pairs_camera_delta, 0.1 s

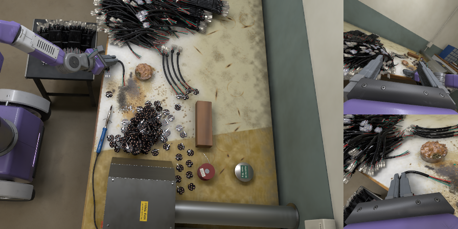R -241 -224 1281, 57 -19 80, 57 79 -22, 6. L -396 -477 1147, 94 33 10, -19 75 -63, 94. Camera 1156, 15 -36 -92

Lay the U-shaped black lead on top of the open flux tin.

R: position x=+4 y=-6 z=-15 grip=-6
